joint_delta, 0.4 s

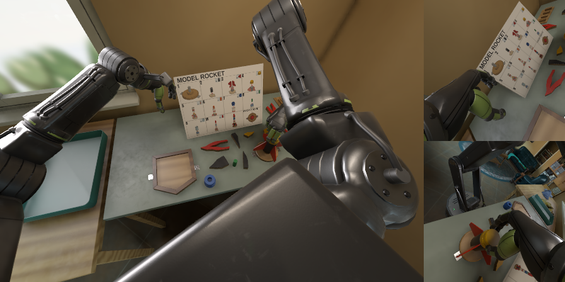R joints 105 25 130 92 57 79 -17, 249 -476 135, -1 0 -100, -19 98 0, 37, tips 15 20 124, 24 71 125, 7 72 125, -11 42 56, -22 42 51. L joints 80 1 -75 71 65 -65 18, 536 -150 273, -1 0 -100, -62 78 0, 62, tips 15 -8 125, 24 -85 126, 7 -85 126, -10 -40 66, -22 -39 60. Torso joints 478. Base. Camera 83 -43 674, 46 -31 -83, -56 -83 0

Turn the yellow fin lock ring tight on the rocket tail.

R572586487623732450696485t502520495i499490498m499489496r500500500l501499501 L499500499499500501499501t500500500m500499500r500500500l501500499 T501 B500500500
